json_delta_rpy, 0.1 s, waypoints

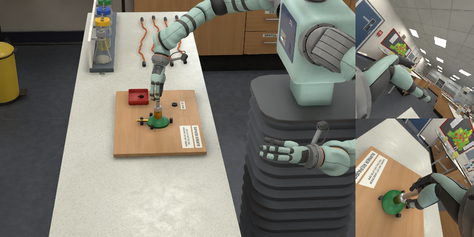R 467 -191 129, 0 -2 -100, 42 91 -2, 23, tips 13 22 105, 20 57 106, 5 57 105. L 233 485 348, 92 -37 11, -32 -90 -30, 81, tips 13 10 103, 18 -89 104, 3 -89 105. Base. Camera 556 1698 1145, -7 -86 -51, -100 8 1

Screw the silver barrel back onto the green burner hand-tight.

{"right": {"position": {"x": 1.6, "y": 1.8, "z": 1.6}, "rotation": {"roll": 1.0, "pitch": 0.2, "yaw": 38.4}, "thumb": {"thumb_x": 0.1, "thumb_y": -0.2, "thumb_z": 0.0}, "index": {"index_x": 0.0, "index_y": 0.1, "index_z": 0.0}, "middle": {"middle_x": 0.0, "middle_y": -0.1, "middle_z": 0.0}}, "left": {"position": {"x": -0.1, "y": 0.2, "z": 0.0}, "rotation": {"roll": 0.1, "pitch": 0.0, "yaw": 0.0}}, "base": {"forward": 0.0, "left": -0.1, "turn_left": 0.0}}
